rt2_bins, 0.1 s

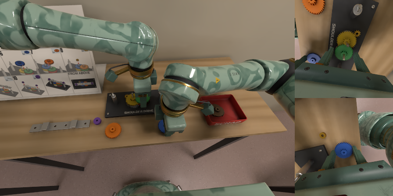R 354 -85 14, 0 1 -100, -100 0 0, 52. L 459 -11 46, 1 0 -100, 100 1 1, 63. Base. Camera 201 -6 404, 57 -5 -82, -9 -100 0

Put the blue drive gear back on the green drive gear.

0 128 128 128 128 128 128 156 128 128 129 128 128 128 109 128 128 128
